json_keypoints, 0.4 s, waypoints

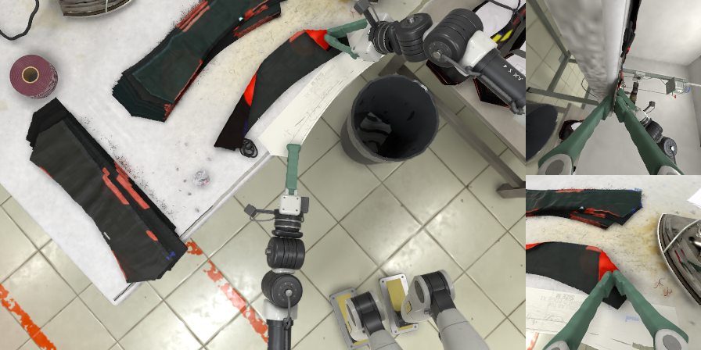R 862 26 779, 45 46 -76, 71 -70 0, 0. L 627 197 763, 92 -37 -11, 10 -4 99, 1. Camera 503 313 1881, 8 -2 -100, -29 -96 0
{"right": {"points": [807.9, -28.7, 870.8, 855.4, 33.1, 779.0, 869.6, 19.0, 779.0]}, "left": {"points": [515.9, 241.0, 776.0, 627.8, 196.2, 773.8, 625.7, 197.0, 752.5]}}

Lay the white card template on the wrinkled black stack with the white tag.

{"right": {"points": [808.0, -28.6, 867.9, 855.3, 33.1, 776.0, 869.5, 19.0, 776.0]}, "left": {"points": [510.7, 238.3, 776.8, 622.5, 193.6, 775.0, 620.7, 194.3, 755.1]}}
